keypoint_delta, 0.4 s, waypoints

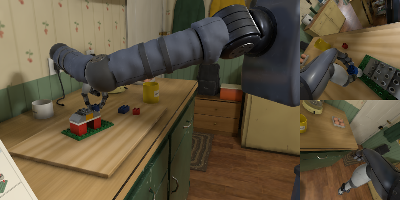R 389 138 1176, 0 100 0, -49 0 87, 96, tips 15 -12 123, 21 106 124, 4 106 125, -13 107 122, -28 104 102. L -204 308 875, 0 100 -2, -91 -1 -41, 24, tips 15 -25 124, 23 -64 125, 6 -64 125, -10 -43 56, -22 -41 51. Base. Camera 390, 0 31 95, 100 0 0

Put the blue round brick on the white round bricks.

R500500500 L499495500496500498505500502t500504500i500497500m500497500r500500500l500500500 B500500500
